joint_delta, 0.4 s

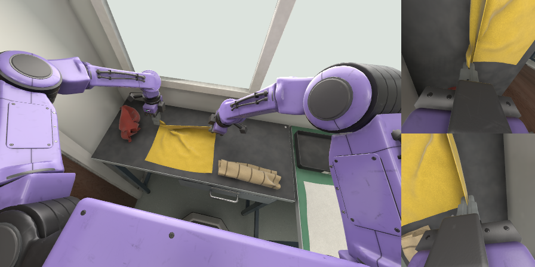R joints 119 -15 23 86 2 -16 -63, 533 49 854, 21 32 -92, 97 -1 22, 5. L joints 110 37 35 82 -38 -72 -46, 522 309 848, -17 0 -98, -98 1 17, 2. Torso joints 776. Base. Head 12 58. Camera 118 15 1477, 52 11 -85, 21 -98 0

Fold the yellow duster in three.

R485487483486492518497495 L489496500494475537494498 B500500500
